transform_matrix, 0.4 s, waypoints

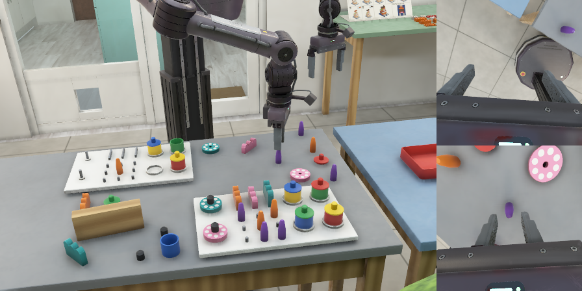R 454 35 70, 0 0 -100, 70 -71 0, 38. L 282 350 173, 1 0 -100, 0 -100 0, 110. Base. Camera 1392 -647 686, -78 40 -47, 48 87 -5
right matrix: 0.714 0.700 0.001 0.454 0.700 -0.714 -0.001 0.035 0.000 0.002 -1.000 0.070; gripper: 0.038
left matrix: 1.000 -0.001 0.005 0.282 -0.001 -1.000 -0.004 0.350 0.005 0.004 -1.000 0.173; gripper: 0.110
base: 0.000 0.000 0.000

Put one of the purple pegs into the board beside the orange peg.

right matrix: 0.717 0.697 -0.002 0.453 0.697 -0.717 0.002 0.035 0.000 -0.003 -1.000 0.021
left matrix: 1.000 -0.001 -0.001 0.282 -0.001 -1.000 -0.001 0.350 -0.001 0.001 -1.000 0.174
